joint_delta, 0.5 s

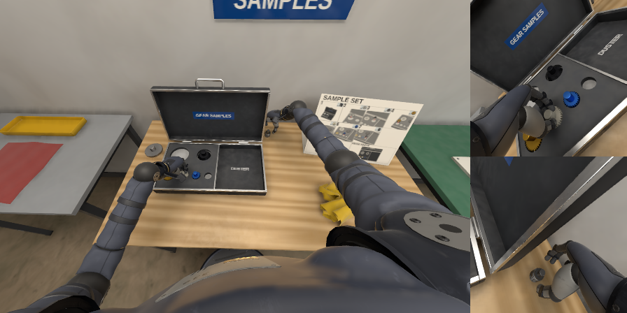R joints 46 30 -30 48 58 -51 -28, 700 -340 66, 4 1 -100, 93 36 4, 52, tips 15 13 124, 24 80 126, 7 80 125, -10 40 66, -21 39 60. L joints 12 23 -25 105 23 -66 5, 515 141 58, 3 -1 -100, -91 42 -4, 12, tips 15 -33 124, 24 -59 124, 6 -61 125, -10 -43 56, -22 -42 51. Torso joints 801. Base. Head -13 54. Camera 121 -16 682, 57 -13 -81, -22 -98 0

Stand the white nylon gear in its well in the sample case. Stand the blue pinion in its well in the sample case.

R500500500500500500500499i500499500m500500500r500500500l499500500 L500500500500500500500507t500504500i500496500m500496500r500500500l500500501 B500500500
